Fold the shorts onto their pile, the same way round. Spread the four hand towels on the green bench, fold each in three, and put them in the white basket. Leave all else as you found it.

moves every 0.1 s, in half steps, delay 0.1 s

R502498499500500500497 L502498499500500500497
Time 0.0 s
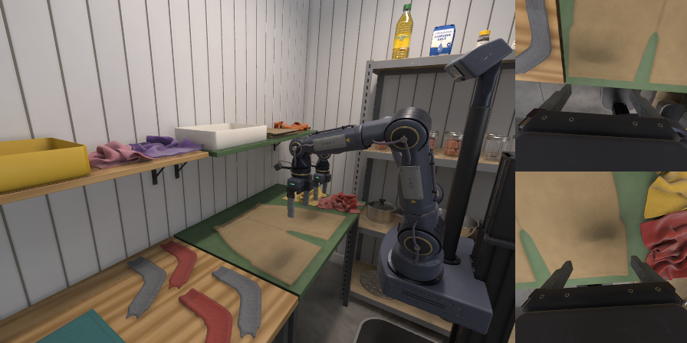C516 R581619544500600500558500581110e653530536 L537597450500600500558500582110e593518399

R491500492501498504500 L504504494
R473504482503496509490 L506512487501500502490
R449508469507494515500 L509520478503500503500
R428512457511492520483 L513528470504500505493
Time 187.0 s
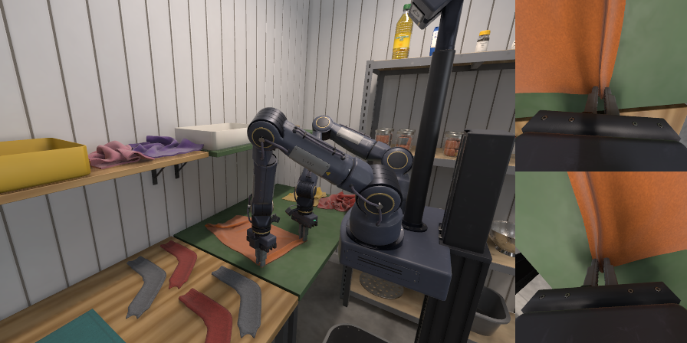C516 R550649487500600500440500580006e575530531 L503649444499600500569500427006e506519410

R498504507 L497504503
R498504507 L496504506
hold
hold
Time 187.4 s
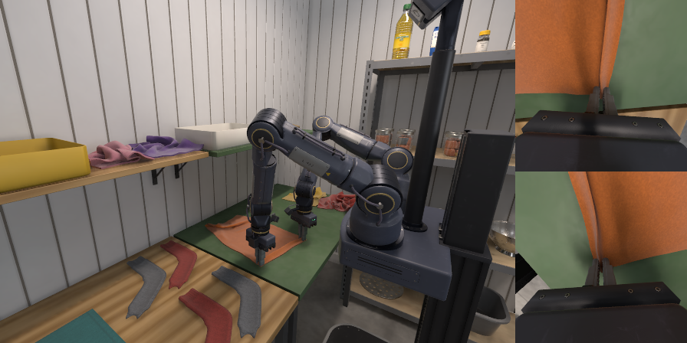C516 R550649488500600500440500580006e576530532 L502649445500600500569500427006e506520410

R501506504
hold
R501504504 L500502500
hold
hold
L500504500
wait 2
R503490503503498501500 L500488500501498502500
R504474505504496501500 L502472499503498503500
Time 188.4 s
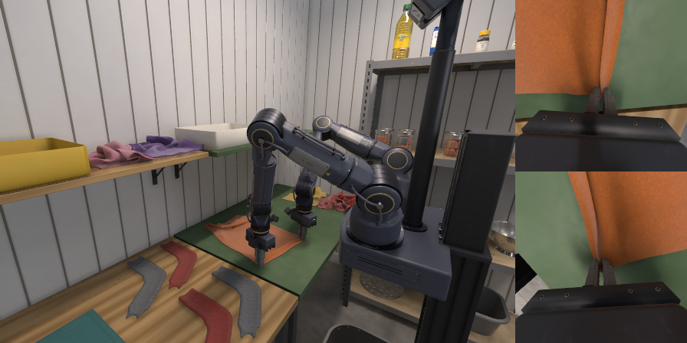C516 R550649488500600500440500580006e576530532 L502649445500600500569500427006e506520410

R504452505505494503500 L506450500503498503500
R507436502505494503500 L511436496503496503500
R507426502506494504500 L513428496504496505500
R509430501505494503500 L513430496504496505500
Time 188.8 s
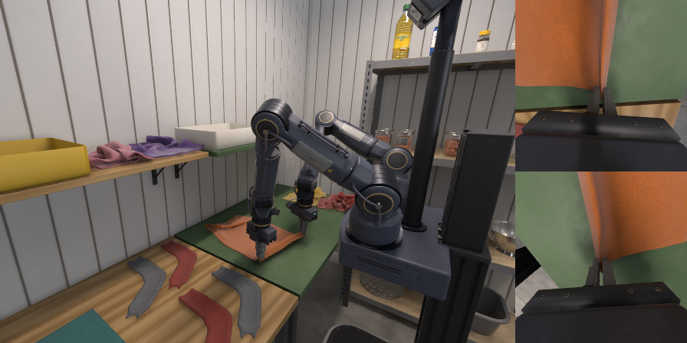C516 R550640489498600503438497578005e579522531 L503639445498600502570503429006e510512407

R509428503505492503500 L514428497505498503500
R509430503503492503500e542456505 L513428496505498503500
R509432501504494505500e542458505 L515430495504496505500
R509430503506494504500e544456500 L516428497504496505500
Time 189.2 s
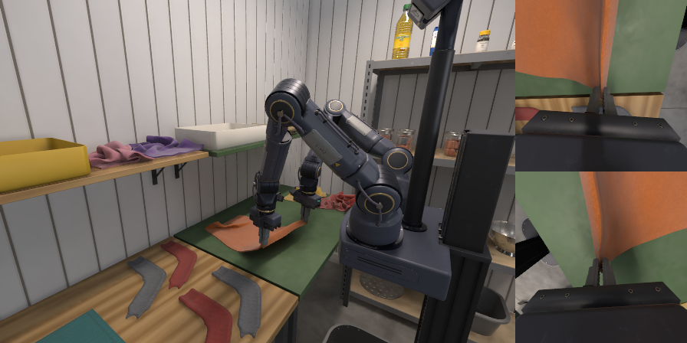C516 R551625490495600506434493575005e587511531 L505625444495600505571507430006e519501399

R511430502506494504500e545456495 L518432496504496505500
R511432501506492504500 L517432494504496505500
R513430500504494505500 L519430494504496505500
R513432500503494503500 L521432493503496503500
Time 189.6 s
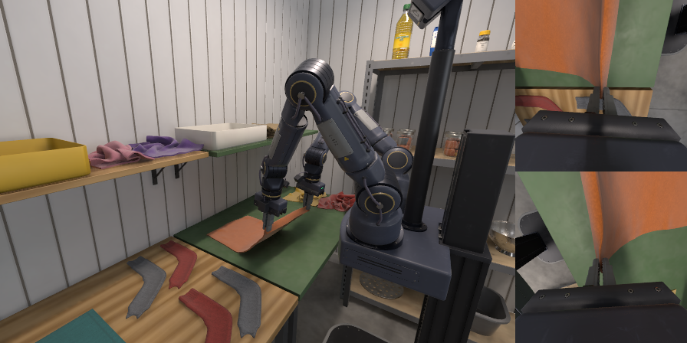C516 R553610490491599509431487571005e597502530 L508610443491599508573512433005e531491392

R515430499503494503500 L521430493503496503500
R515430499506494504500 L521430493504496505500
R515432499506494504500 L523432492504496505500
R514432497506494504500 L522432490504496505500
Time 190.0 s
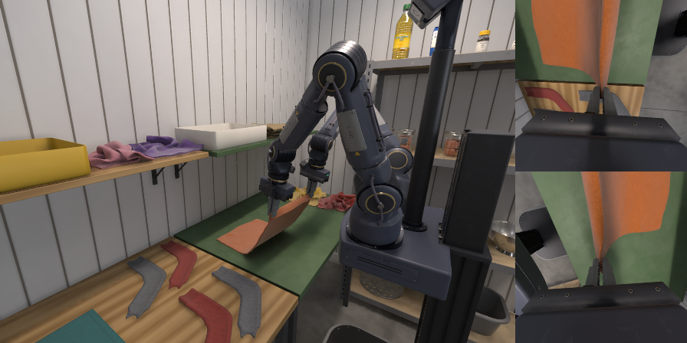C516 R555596490488599511428483568005e609494528 L512596442487599510575516435005e545484385

R516432497504494505500 L524432490506496504500
R518432496504494505500e556478490 L526432489506496504500
R520436495503494503500 L528436489503498503500
R519438494503496503500 L529436486503498503500
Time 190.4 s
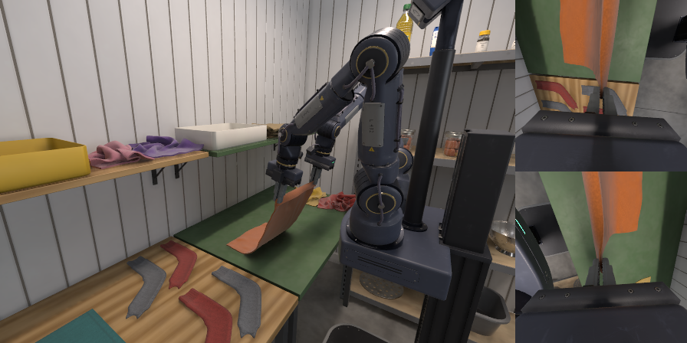C516 R558582489484598514426479564005e621488525 L517582440483598513576521438005e563480379

R522438490504496505500 L530436483504498505500
R525438487506496504500 L534438482504496505500
R528440489506496504500 L534440482504496505500
R525440487504496505500 L532438483504496505500
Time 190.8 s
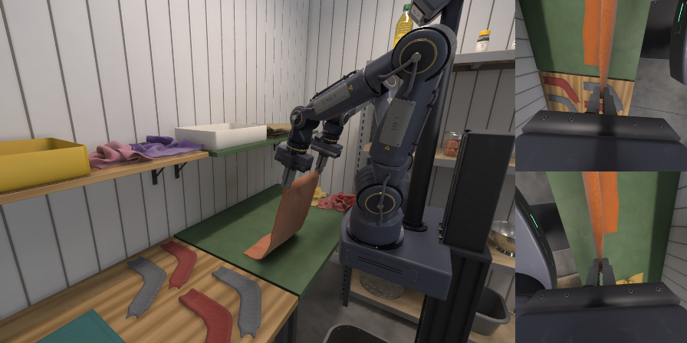C516 R563567487480597516425474560005e636482519 L524567436479597516576526441005e585480372

R525438487504496507500 L532436483504496505500
R523436488504494507500 L530436483504496505500e573522479
R521436489504496505500 L527438485504498505500
R520436489503496503500 L521436487504498505500
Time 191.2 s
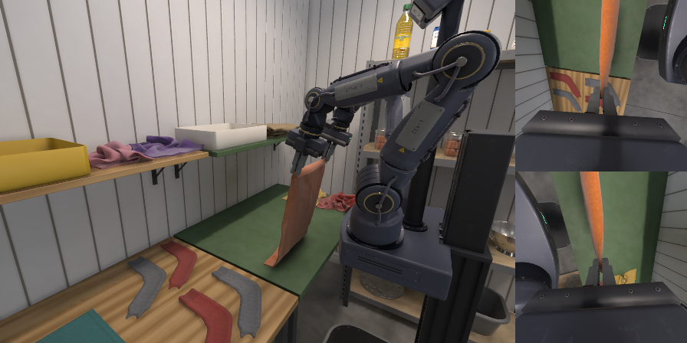C516 R568556485475595518424469557005e647480514 L530556433476595518577530443005e597483368

R513446494503498503500 L516446490503498503500
R509460497503498503500 L508460493501498504500
R504480499 L504480499501498502500
L502492499
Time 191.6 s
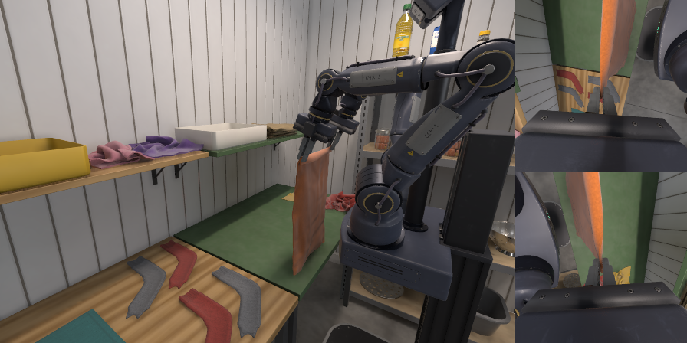C516 R571545483473594520424466555005e655480508 L533545431472594520576534445005e605487365

R500498500
hold
hold
hold
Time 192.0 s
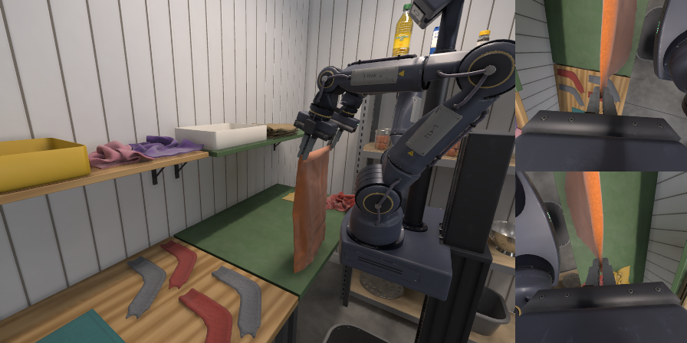C516 R571544483472594520424466555005e656480508 L533544431472594520577534446005e606487365

L500500500
hold
hold
L500500500
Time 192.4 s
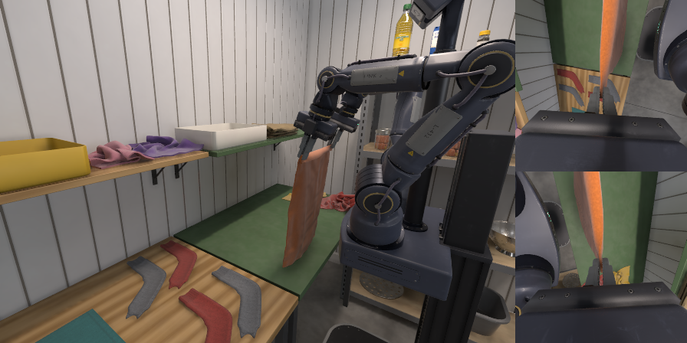C516 R571544483472594520424466555005e656480508 L533544431472594520577534446005e606487365

hold
hold
hold
hold
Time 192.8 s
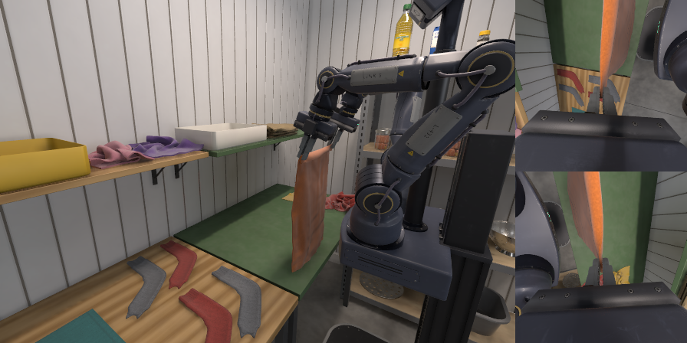C516 R571544483472594520424466555005e656480508 L533544431472594520577534446005e605487365

hold
hold
hold
hold
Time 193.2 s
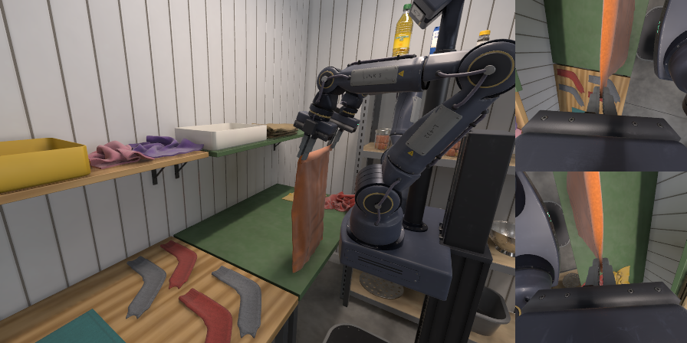C516 R571544483472594520424466555005e656480508 L533544431472594520577534446005e605487365

hold
hold
hold
hold
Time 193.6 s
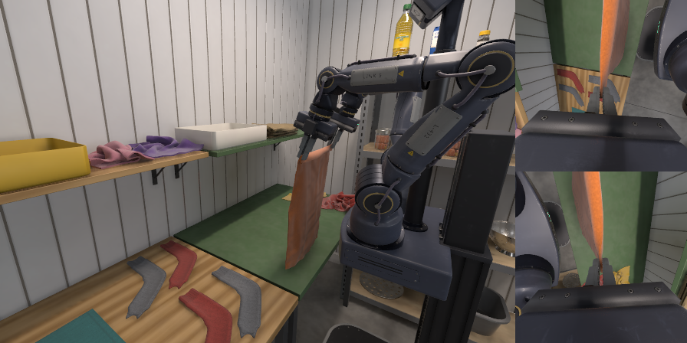C516 R571544483472594520424466555005e656480508 L533544431472594520577534446005e605487365

hold
hold
hold
hold
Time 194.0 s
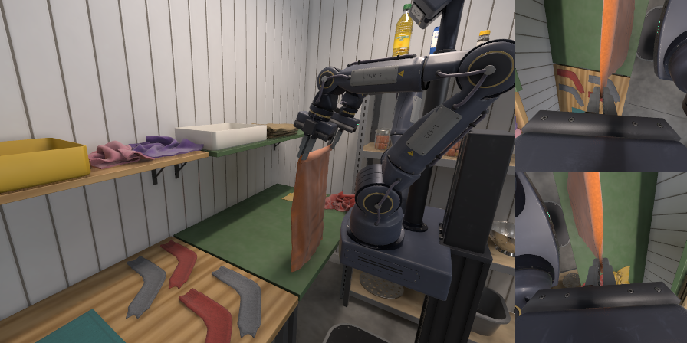C516 R571544483472594520424466555005e656480508 L533544431472594520577534446005e605487365

hold
hold
hold
hold
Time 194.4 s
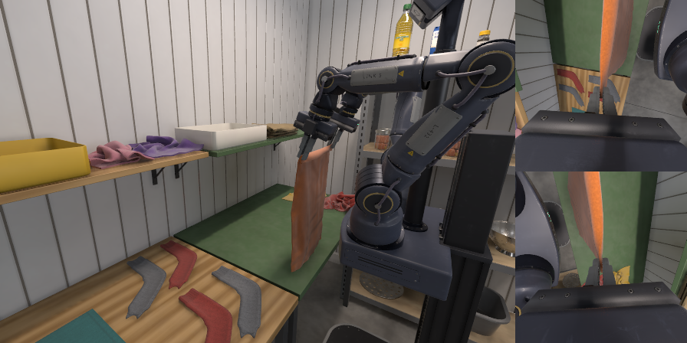C516 R571544483472594520424466555005e656480508 L533544431472594520577534446005e605487365

hold
hold
hold
hold
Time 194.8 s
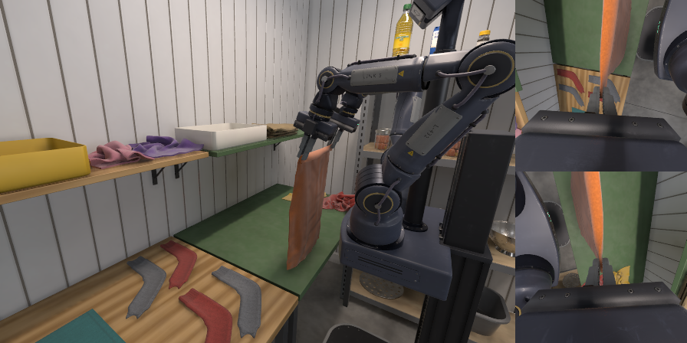C516 R571544483472594520424466555005e656480508 L533544431472594520577534446005e605487365

hold
hold
hold
hold
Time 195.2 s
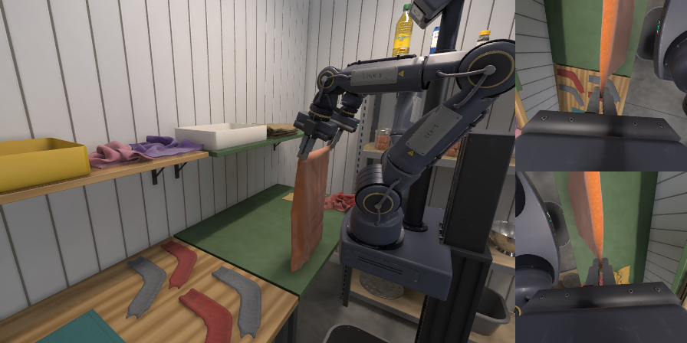C516 R571544483472594520424466555005e656480508 L533544431472594520577534446005e605487365

hold
hold
hold
hold
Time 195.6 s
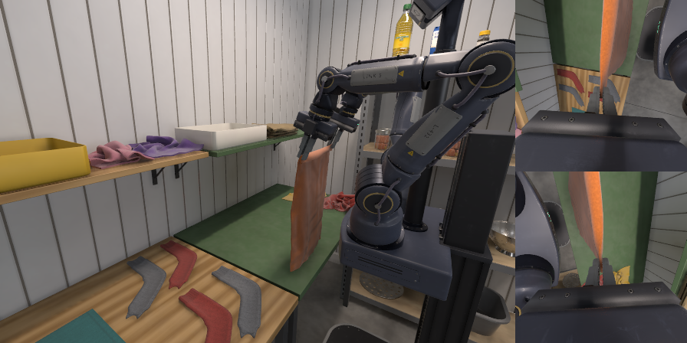C516 R571544483472594520424466555005e656480508 L533544431472594520577534446005e605487365

hold
hold
R504500499 L503500497
R505502496499500498500 L507500496499500498500
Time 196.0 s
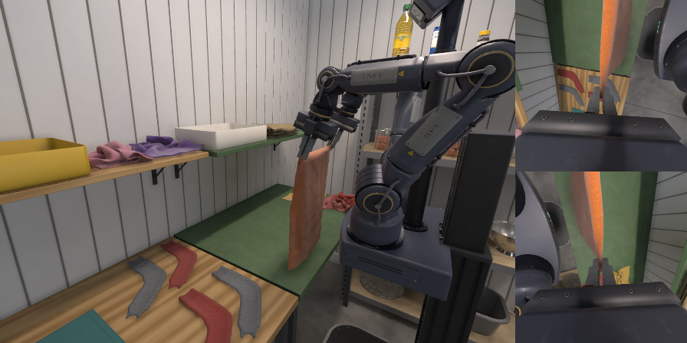C516 R571544483472594520424466555005e656480508 L533544431472594520577534446005e606487365

R510502492499500496500 L510502492497500497500
R512502492497500497500 L512502492496500495500
R514502491497500497500 L513504489496500495500
R514504491496500495500 L515502489497500497500
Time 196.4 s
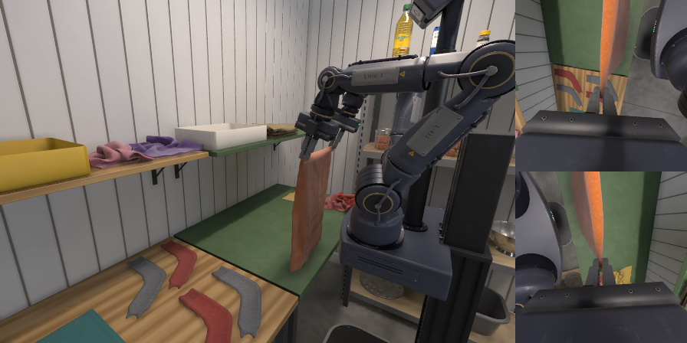C516 R573544482474595518423468555005e656480507 L535544430475595518578531445005e606488365

R513504489496498495500 L515504489497500497500
R513504489496500495500 L514504491496500495500
R513502489496500495500 L514504491496500495500
R514502491 L514502491496500495500
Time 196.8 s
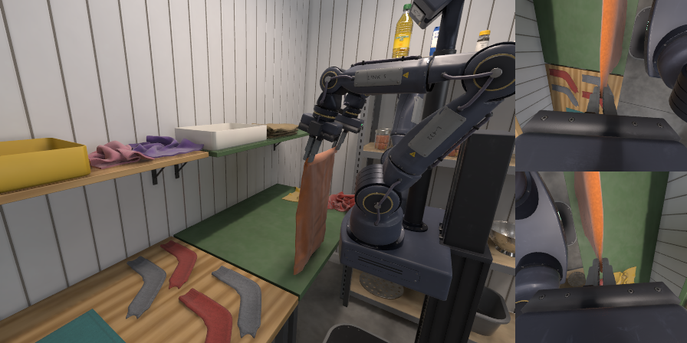C516 R575545480477596516422472556005e657480507 L538545428477596516578528444005e607489364

R512502492499500496500 L512502492499500496500
R509502495499500496500 L509500495499500496500
L503500497
hold
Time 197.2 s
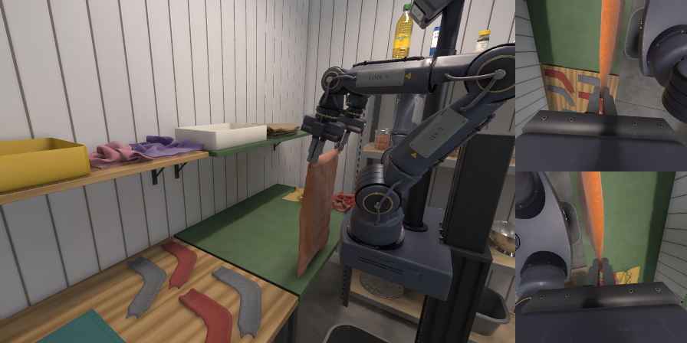C516 R577546478480597515421475556005e657480507 L540546426480597514579525444005e608489363

hold
hold
R493508504501500504500 L494510506501500504500
R482520510503500508500 L486522513504500507500
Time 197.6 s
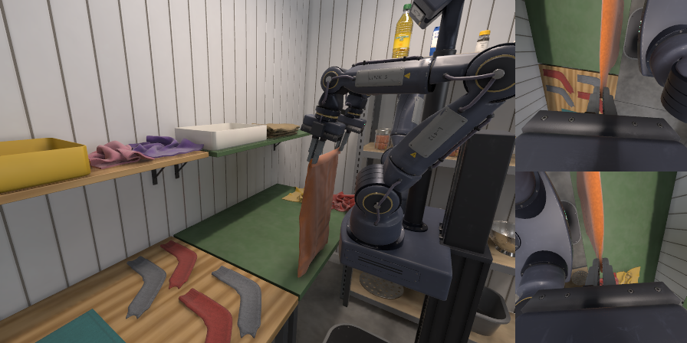C516 R577546478480597515421475556005e657480507 L540546426480597514579524444005e608489363

R473534520504500507500 L474534522504500507500
R465544527504500507500 L465544527504500507500
R457550529505498509500 L458548531507500508500e467478522
R456548532508498510500 L458550531508500512500
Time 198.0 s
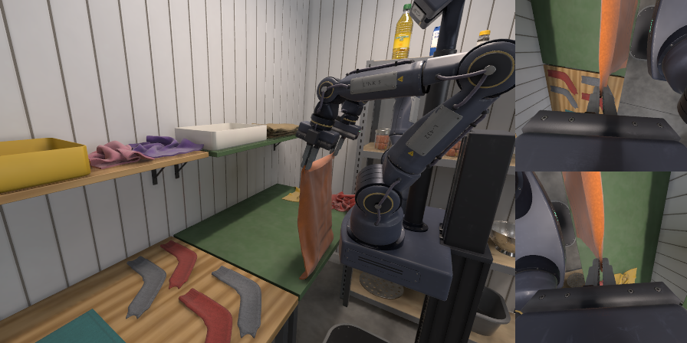C516 R572552482476595517422470556005e652480510 L535552430476596517578529444005e604487365

R458546531508500510500 L457548529508500512500
R457546529506500511500 L458546531508500510500
R455546530506500511500 L456546532507500508500
R458546531505500509500 L456546532505500509500
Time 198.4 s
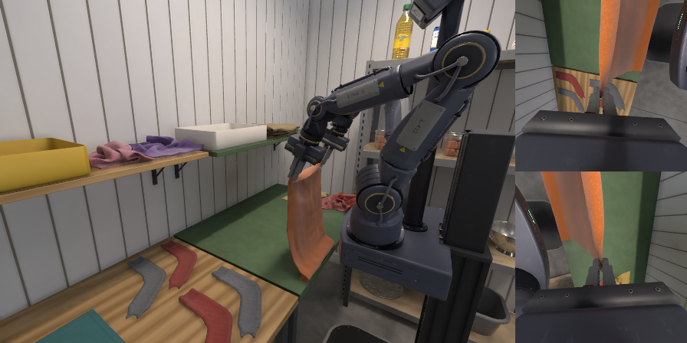C516 R563563488469593521424463554005e642481516 L526563436469593522575538446005e595482370

R458546531505500509500e443516532 L456544532505500509500
R458546531507500508500e443520530 L458544531505498509500
R458546531506500506500 L458546531504498507500
R458546531504500507500 L457546529506500506500
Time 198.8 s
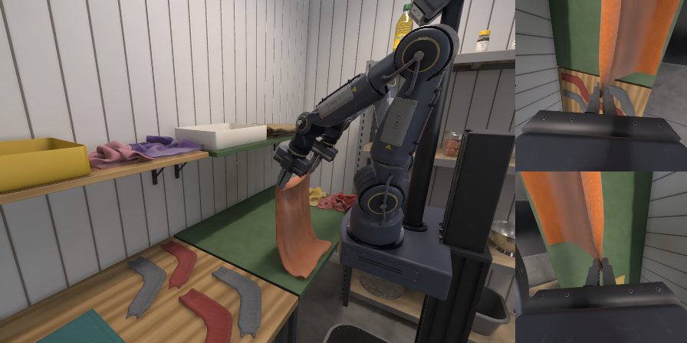C516 R554573495464590525427456552005e630484522 L517573443464590525573543448005e578479376

R458546531505500509500 L457546529507500508500
R461546528505500509500 L459546529505500509500
R461546528504500507500 L462546530505500509500
R460546531504500507500 L462548530504500507500
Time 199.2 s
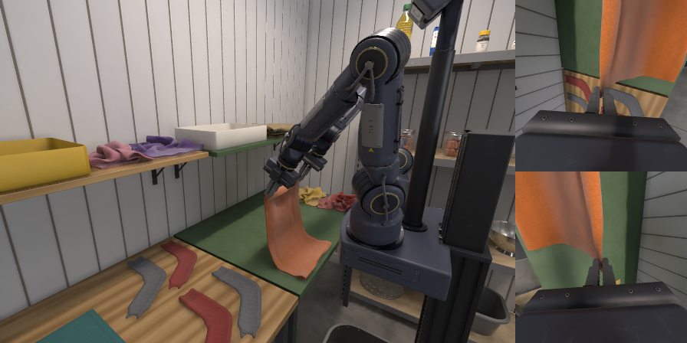C516 R544583501460587528429451550005e619489526 L508583449460587528571549449005e558481379

R462546530504500507500 L462546530504500507500
R462548530504500507500 L459548529504500507500
R463548529504500507500 L461546528504500507500
R462550530504500507500 L459548529504500507500
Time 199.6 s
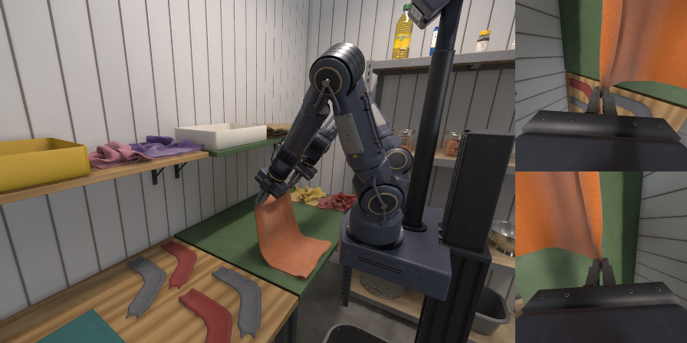C516 R536593507456585530431447549005e609495529 L499593456457585531569553451005e539487385

R462548530504500507500e452544520 L461548528504500507500e422554520
R461546528504500507500 L461548528504500507500
R463548527504500507500 L461548528504500507500
R463548527504500507500 L463548527504500507500
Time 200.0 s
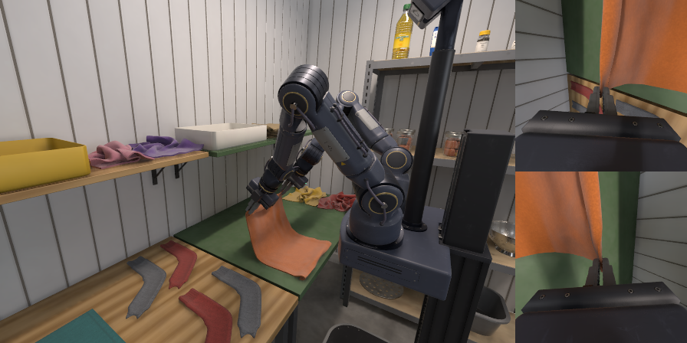C516 R526605514452581533434442547005e597506534 L489605463453582534567558453005e520501390

R462550530504500507500 L463548527504500507500
R462548530504500507500 L461548528504500507500
R463548527504500507500 L461548528504500507500
R463548527504500505500 L463548527504500507500
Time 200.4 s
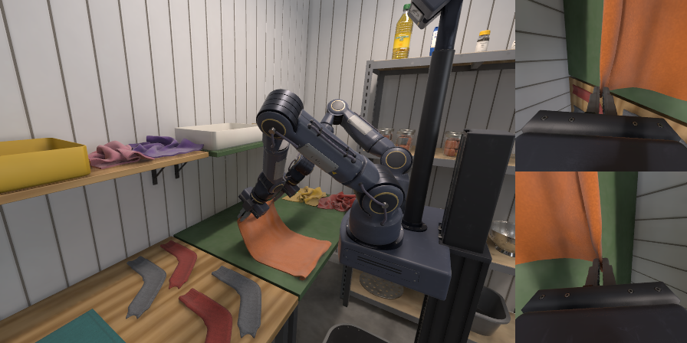C516 R518614520449579535436438545005e591513536 L482614468450579536564561454005e511511393

R463550527 L463548527
R463550529 L463550527500500500500
R463550529500500500500 L463550529
R463550529 L463550527
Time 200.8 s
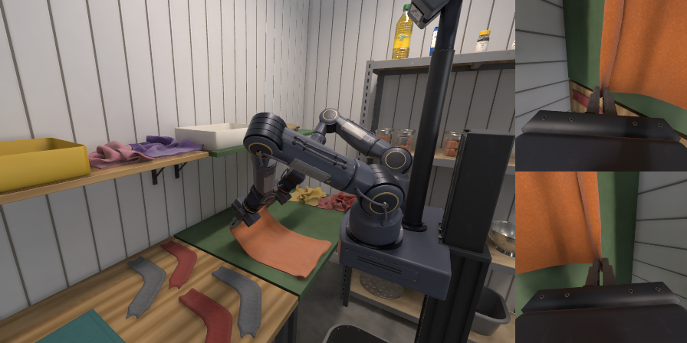C516 R509626526448577536437436544005e583526538 L472626474448577537563563455005e503526399

R463550527499500498500 L463550527499500498500
R465548527 L463548527
R465548527497500499500 L463548527
R465548527 L467548526498500501500
